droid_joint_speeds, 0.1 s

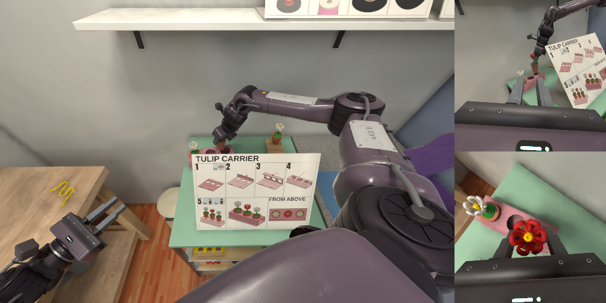R joints 81 58 -92 87 -55 -12 -76, 624 -314 1005, 45 8 -89, 18 -98 0, 53. L joints 38 78 -78 119 14 29 -135, 450 106 1108, 41 -91 -1, -89 -40 -24, 22. Torso joints 834. Base. Head -32 47. Camera 124 -42 1544, 57 -35 -74, -52 -85 0

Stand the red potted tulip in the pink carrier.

[-0.03, -0.38, 0.03, -0.26, 0.04, 0.09, -0.09, 0.60, 0.00, 0.00, 0.00, 0.00, 0.00, 0.00, 0.00, 0.80, 0.000, 0.000, 0.000, 0.00, 0.00, 0.00]
